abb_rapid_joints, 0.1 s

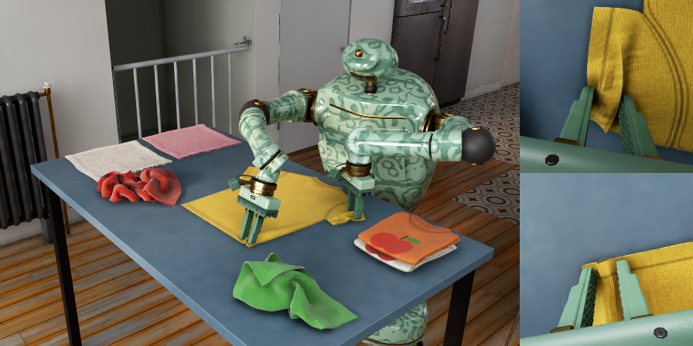R joints 121 5 -106 55 -119 90 -139, 740 -69 817, 33 -10 -94, -27 -96 1, 23. L joints 127 32 -101 123 -110 96 23, 457 97 815, 1 -1 -100, -60 -80 0, 27. Torso joints 119. Base. Camera 1796 669 1553, -76 -51 -40, -56 83 0
T_ROB_R: MoveAbsJ [120.7,5.2,-106.1,55.3,-118.5,89.5,-139.2], vmax, fine, tool0;
T_ROB_R: g_MoveTo 22.8;
T_ROB_L: MoveAbsJ [126.9,32.0,-101.0,122.7,-109.9,96.4,22.9], vmax, fine, tool0;
T_ROB_L: g_MoveTo 26.9;
Set_torso [118.8];
Set_base [0.0,0.0,0.0];

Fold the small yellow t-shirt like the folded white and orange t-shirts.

T_ROB_R: MoveAbsJ [120.5,5.1,-106.2,55.1,-118.5,89.6,-139.3], vmax, fine, tool0;
T_ROB_L: MoveAbsJ [126.8,32.0,-101.0,122.6,-109.8,96.3,22.9], vmax, fine, tool0;
T_ROB_L: g_MoveTo 26.8;
